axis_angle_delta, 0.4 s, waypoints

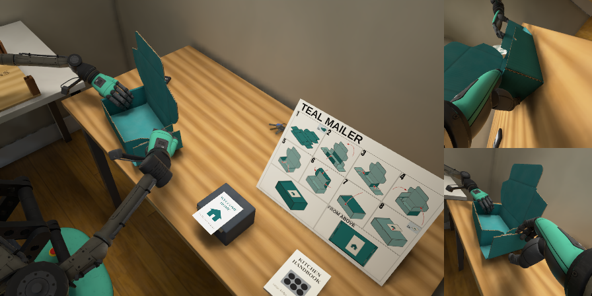R 508 -161 110, 2 53 -85, 68 61 40, 48, tips 15 17 125, 22 84 125, 3 76 125, -12 78 122, -28 80 109. L 546 190 20, 48 -27 -83, -5 94 -34, 3, tips 8 -44 122, 21 -60 123, 4 -65 123, -12 -70 122, -28 -82 109. Base. Camera 277 -841 848, 40 56 -73, 82 -57 0

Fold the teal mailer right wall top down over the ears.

right position: 1.4 3.6 0.1; rotation: 0.07 -0.54 0.84 29.4; gripper: 5.0; thumb: 0.0 0.0 0.0; index: -0.3 -0.8 0.0; middle: 0.2 0.8 0.2; ring: 0.0 0.0 0.0; little: 0.0 0.0 0.0
left position: 0.0 -0.3 -0.1; rotation: -0.85 -0.37 -0.37 1.7; gripper: 0.0; thumb: 0.8 -3.3 -1.9; index: -0.1 1.2 -0.4; middle: 0.0 0.5 -0.2; ring: 0.1 0.5 -0.2; little: 0.0 0.3 0.1
base: 0.0 0.0 0.0
